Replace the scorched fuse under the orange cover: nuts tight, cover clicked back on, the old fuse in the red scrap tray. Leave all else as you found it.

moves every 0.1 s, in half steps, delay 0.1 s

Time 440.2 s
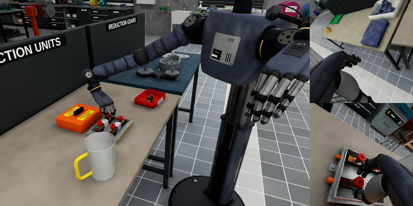C529 R441650490500600499591499458031t515524624i524569625m506570625r490540566l478540560e482585536 L561553347500600500582500558096t515512623i521394624m504394625r487393622l472396602e645554354

R498498501503456500500t500505500i500496500
R501498502501496502500t500499500i500495500m500495500
R501500502501530502500
R501502502500552500500i500495500m500495500
R498500501500554500500t500503500i500499500m500499500
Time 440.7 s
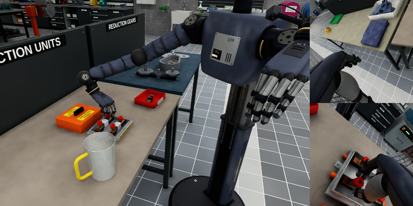C529 R441650490500600500590500456024t515524625i524563625m506563625r490540566l478540560e482586536 L562553347500600500582500558096t515512623i521394624m504394625r487393622l472396602e645554354

R498500501500544500500t501514497i499495498m500495498r500500499l500500499e512504542
R498502501500528500500t502526492i498490496m499490495r500500497l500500497
R498502501500514500500t503531488i498485494m499485493l501500497
R500500500r500500497
Rt503530489i497484495m500485493r500500497l501501498
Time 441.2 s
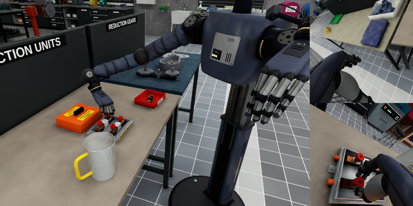C529 R441650490500600500577500437019t515528624i525562625m506563625r490540563l479540557e484586543 L561553347500600500582500558096t515512623i521394624m504394625r487393622l472396602e645554354

Ri497485495l501500498
R500500500500506500500r500500497l500500498
R500500500500520500500r500500497l500500498
R500500500500540500500
R500500500500558500500r500501498l500501498
